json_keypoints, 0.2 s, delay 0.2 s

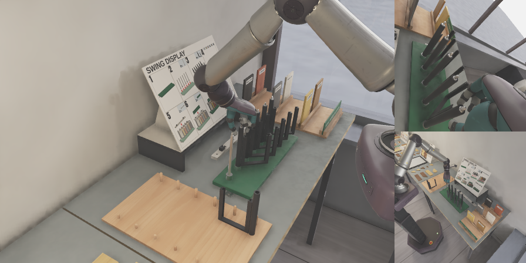R 455 -223 164, -7 0 -100, -83 -55 6, 14, tips 16 26 124, 15 68 125, 6 43 74, -10 40 66, -22 39 59. Base. Camera 393 773 773, 17 -83 -53, -98 -21 1
{"arm": {"points": [463.3, -223.0, 284.2, 468.9, -213.6, 163.5, 440.6, -232.3, 165.5], "thumb": [15.6, 26.4, 123.8], "index": [14.9, 67.6, 125.0], "middle": [6.0, 43.1, 73.9], "ring": [-9.9, 40.3, 65.8], "little": [-21.7, 39.4, 59.4]}, "base": [0.0, 0.0, 0.000]}

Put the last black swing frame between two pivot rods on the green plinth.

{"arm": {"points": [458.4, -205.6, 335.0, 464.9, -195.7, 214.2, 434.8, -215.6, 216.4], "thumb": [14.6, 24.4, 123.9], "index": [14.8, 69.7, 125.0], "middle": [5.8, 43.3, 73.7], "ring": [-10.0, 40.3, 65.6], "little": [-20.9, 38.8, 59.8]}, "base": [0.1, 0.0, 0.000]}
